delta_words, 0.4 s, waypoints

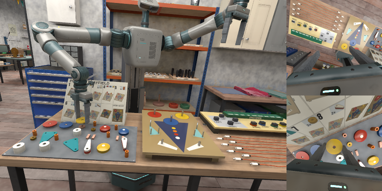R -319 396 736, 0 100 -1, 86 0 -51, 69. L 481 -81 838, 0 100 0, -87 0 -49, 128. Base. Camera 452, 2 30 95, 100 -7 0

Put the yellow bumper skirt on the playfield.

R right 78 up 60 away 13 tipaway 0 close 10 L away 1 tipaway 0 B500500500
